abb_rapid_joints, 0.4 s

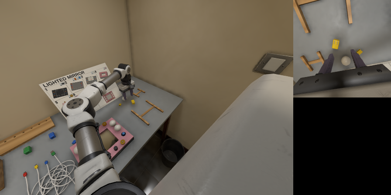R joints -4 95 90 66 85 92 108, 799 -313 74, 0 0 -100, -17 99 0, 54. Torso joints 575. Base. Head -38 40. Camera 237 -52 575, 60 -47 -65, -62 -79 0
MoveAbsJ [-3.8,94.6,90.2,65.8,85.4,91.7,108.2], vmax, fine, tool0;
g_MoveTo 53.6;
Set_torso [574.6];
Set_base [0.0,0.0,0.0];
Set_head [-38.1,40.4];

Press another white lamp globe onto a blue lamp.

MoveAbsJ [1.3,93.8,91.4,49.6,86.6,91.0,117.5], vmax, fine, tool0;
